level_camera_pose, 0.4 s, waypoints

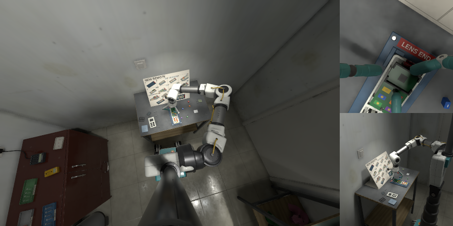R 18 1062 437, 0 100 0, 97 0 24, 45, tips 0 -29 167, 25 14 167, -25 14 167. Base. Camera 1073, 0 93 36, 100 0 0
R505766359500600500597500524045t500500500i500500500m500500500 B500500500

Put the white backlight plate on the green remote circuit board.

R505763359500600500597500524048i502501500m499501500
